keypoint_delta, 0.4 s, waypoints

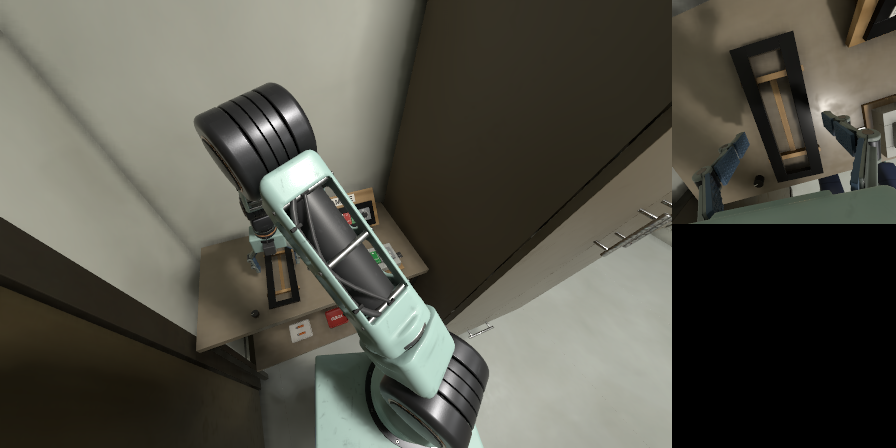R -199 669 406, 0 100 -1, 96 0 27, 120. Base. Camera 724, 0 75 66, 100 0 0

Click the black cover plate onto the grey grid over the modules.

R499530502502500500502499500 B500500500
